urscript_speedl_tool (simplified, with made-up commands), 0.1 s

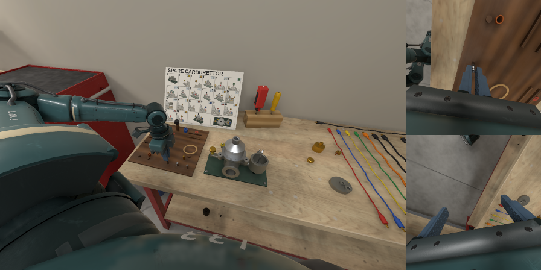R 455 233 -17, 0 100 -1, -38 0 92, 110. L -150 480 408, 1 100 1, 19 -1 98, 8. Base. Head 38 42. Camera 1334, 0 66 75, 100 0 0

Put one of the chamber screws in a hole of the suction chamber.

right: speedl(in_tool([0.000, 0.000, 0.000, 0.00, 0.00, 0.00]), a=5)
right: rq_move(0)
left: speedl(in_tool([-0.033, 0.008, -0.175, 0.00, 0.00, 0.00]), a=5)
left: rq_move(241)
set_base([0.000, 0.000, 0.00])
set_head([0.00, 0.00])
